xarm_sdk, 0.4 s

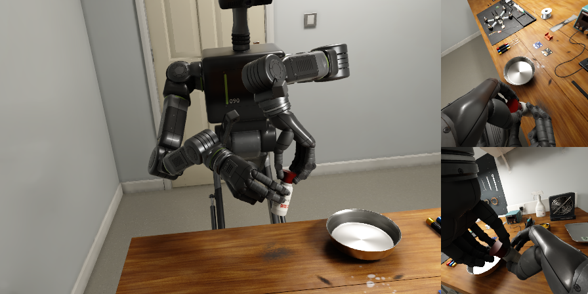R 642 5 121, 18 82 -55, 97 -5 25, 26, tips 13 25 124, 24 65 125, 6 66 125, -10 43 56, -22 42 51. L 632 24 156, 22 -33 -92, -4 -94 33, 21, tips 16 -32 124, 21 -65 126, 4 -71 125, -13 -63 122, -28 -66 110. Camera 1306 -130 518, -92 2 -39, 5 100 -8
right.set_servo_cartesian([641.5, 5.4, 121.2, 155.7, -53.2, 106.9])
right.set_gripper_position(230)
right.move_thumb(13.1, 24.7, 123.8)
right.move_index(23.9, 65.4, 125.2)
right.move_middle(5.6, 66.1, 124.9)
right.move_ring(-10.3, 42.7, 55.6)
right.move_little(-22.0, 42.0, 50.9)
left.set_servo_cartesian([631.7, 23.8, 156.1, 160.5, -12.8, 2.3])
left.set_gripper_position(190)
left.move_thumb(15.6, -31.7, 123.7)
left.move_index(21.0, -65.2, 125.6)
left.move_middle(4.0, -71.2, 124.6)
left.move_ring(-12.9, -63.0, 122.0)
left.move_little(-27.5, -65.6, 109.5)

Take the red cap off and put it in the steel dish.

right.set_servo_cartesian([641.7, 5.1, 121.3, 155.9, -53.3, 106.8])
right.set_gripper_position(99)
right.move_thumb(18.3, 59.1, 110.1)
right.move_index(21.8, 49.6, 119.5)
right.move_middle(4.9, 50.9, 119.0)
right.move_ring(-10.4, 43.0, 55.2)
right.move_little(-21.5, 41.9, 50.9)
left.set_servo_cartesian([631.2, 25.8, 159.3, 158.1, -7.9, 15.2])
left.set_gripper_position(57)
left.move_thumb(17.4, -48.3, 117.9)
left.move_index(20.1, -51.7, 121.6)
left.move_middle(4.3, -66.4, 123.1)
left.move_ring(-12.9, -62.9, 122.0)
left.move_little(-27.5, -65.5, 109.5)
